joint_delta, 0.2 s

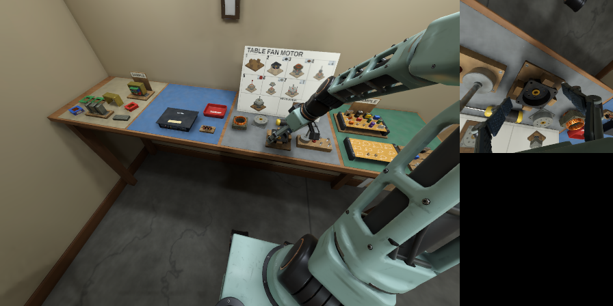R joints 33 19 33 116 14 33 -59, 525 45 34, 28 29 -92, -71 70 0, 118. Torso joints 193. Base. Camera -6 152 522, 61 14 -78, 22 -98 0

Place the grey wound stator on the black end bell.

R492473497494504520531477 B500500500
